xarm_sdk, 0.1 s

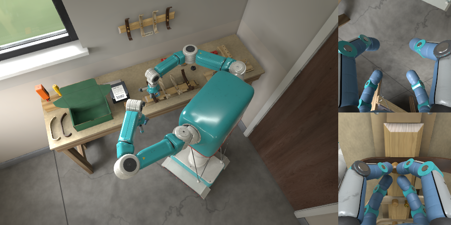R 434 50 57, 0 1 -100, 29 -96 -1, 13, tips 0 -13 122, 13 0 121, 0 14 121, -13 0 122. L 295 330 205, 0 0 -100, -42 -91 0, 56, tips 0 34 123, 35 0 123, 0 -35 123, -34 0 123. Base. Camera -170 663 1363, 29 -38 -88, -78 -62 1
right.set_servo_cartesian([434.1, 49.6, 57.2, -179.7, -0.1, 17.0])
right.set_gripper_position(90)
right.move_thumb(0.0, -13.0, 121.6)
right.move_index(12.6, 0.0, 120.9)
right.move_middle(0.0, 13.7, 121.3)
right.move_ring(-13.3, 0.0, 122.3)
left.set_servo_cartesian([295.5, 329.8, 205.1, 180.0, 0.2, -25.0])
left.set_gripper_position(376)
left.move_thumb(0.0, 34.4, 123.0)
left.move_index(34.5, 0.0, 122.7)
left.move_middle(0.0, -34.8, 123.3)
left.move_ring(-34.3, 0.0, 122.7)
base.move(0.0, 0.0, 0.0)

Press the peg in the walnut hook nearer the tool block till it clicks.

right.set_servo_cartesian([434.9, 49.7, 57.9, -179.7, 0.0, 17.0])
right.set_gripper_position(110)
right.move_thumb(0.0, -13.8, 123.1)
right.move_index(14.6, 0.0, 122.1)
right.move_middle(0.0, 14.2, 122.8)
right.move_ring(-13.2, 0.0, 123.3)
left.set_servo_cartesian([295.6, 329.8, 205.0, 180.0, 0.2, -25.0])
left.set_gripper_position(375)
left.move_thumb(0.0, 34.5, 123.0)
left.move_index(35.2, 0.0, 122.4)
left.move_middle(0.0, -34.7, 123.4)
left.move_ring(-34.0, 0.0, 122.7)
base.move(-0.2, 0.0, 0.0)
